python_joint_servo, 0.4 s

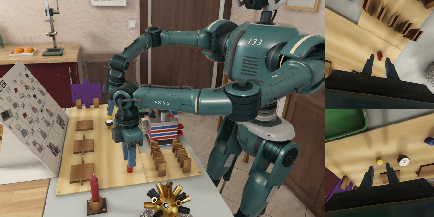R joints 89 48 -101 91 77 -70 58, 548 -272 49, 24 -5 -97, 20 98 0, 33. L joints 81 13 -87 57 83 -86 -133, 583 91 46, -1 0 -100, -7 100 0, 31. Torso joints 464. Base. Camera 785 733 522, -40 -82 -41, -90 43 2
right.servo_j([1.551, 0.844, -1.768, 1.595, 1.336, -1.223, 1.015])
right.gripper.move(0.033)
left.servo_j([1.420, 0.233, -1.523, 0.986, 1.445, -1.507, -2.320])
left.gripper.move(0.031)
torso.move(0.464)
base.move(0.000, 0.000, 0.000)

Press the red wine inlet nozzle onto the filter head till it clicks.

left.servo_j([1.381, 0.233, -1.527, 0.979, 1.422, -1.462, -2.326])
